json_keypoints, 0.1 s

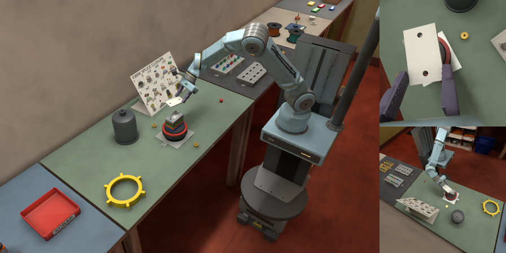R 371 -496 196, 67 -21 -71, -31 -95 0, 49. Camera 1303 264 1040, -61 -45 -66, -60 80 0
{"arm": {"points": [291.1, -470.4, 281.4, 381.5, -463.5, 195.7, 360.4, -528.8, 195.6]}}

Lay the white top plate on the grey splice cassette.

{"arm": {"points": [314.6, -477.1, 284.4, 402.2, -460.1, 198.7, 392.8, -519.8, 198.6]}}
